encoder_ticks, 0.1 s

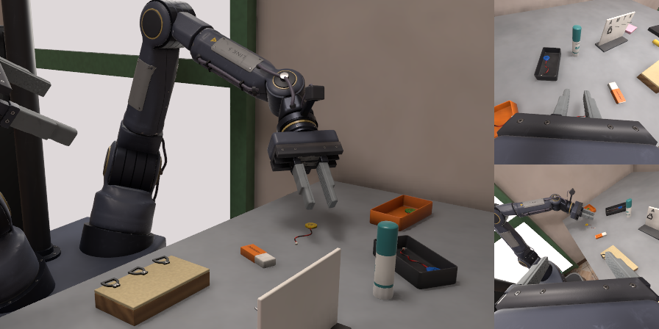R joints 15 -1 -11 79 43 103 109, 384 -275 233, 23 85 -47, 83 -42 -35, 110. L joints -43 29 -41 91 -129 -36 -72, 596 47 69, 56 -53 -63, -69 -73 0, 26. Torso joints 280. Camera 936 -723 340, -51 82 -25, 85 53 1
2221,2042,1923,2949,2542,3216,3290,110,1556,2381,1579,3082,584,1636,1224,26,280

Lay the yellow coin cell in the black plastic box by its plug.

2221,2042,1924,2949,2541,3216,3290,110,1609,2346,1630,3119,605,1581,1101,26,280
